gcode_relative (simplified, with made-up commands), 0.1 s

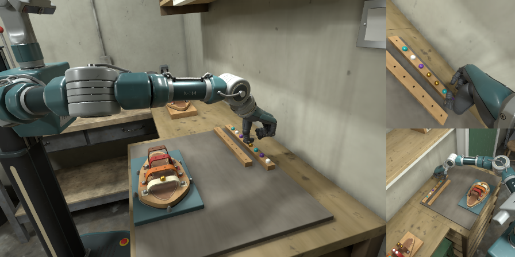R 744 -141 60, 1 0 -100, 87 49 1, 9, tips 18 30 106, 18 64 108, 6 44 74, -10 41 66, -22 39 60. Base. Camera 559 -780 415, -1 91 -41, 100 -3 -8

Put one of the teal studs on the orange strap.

G91 G1 X-0.5 Y-0.3 Z-1.6 A0.0 B0.0 C0.0 S8.9
